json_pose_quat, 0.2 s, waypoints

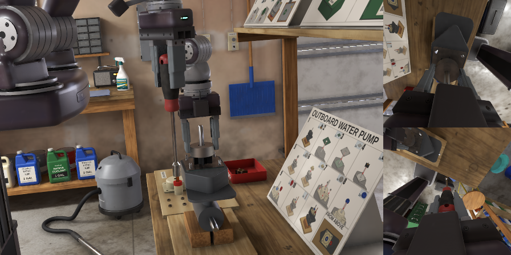R 331 -306 432, -1 0 -100, 58 -82 -1, 32. L 410 -96 245, 1 0 -100, -100 -1 -1, 56. Base. Camera 267 -1110 533, 12 97 -23, 99 -14 -7
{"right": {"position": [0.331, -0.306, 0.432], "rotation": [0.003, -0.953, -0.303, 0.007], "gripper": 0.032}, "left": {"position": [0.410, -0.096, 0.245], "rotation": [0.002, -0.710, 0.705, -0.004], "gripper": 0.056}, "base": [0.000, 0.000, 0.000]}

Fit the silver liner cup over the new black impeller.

{"right": {"gripper": 0.023}, "left": {"position": [0.410, -0.096, 0.240], "gripper": 0.046}}
